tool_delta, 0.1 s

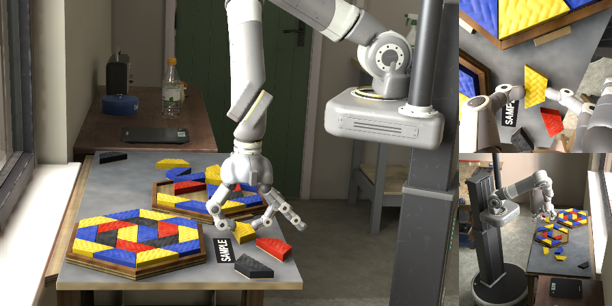R 59 598 1473, 0 100 0, 97 0 23, 33, tips 0 -29 158, 30 124 157, 0 28 161, -30 125 157. Base. Camera 1465, 1 28 96, 100 -5 0

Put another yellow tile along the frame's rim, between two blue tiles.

R500500500500500500498t500499499i500496503m500497499r500498502
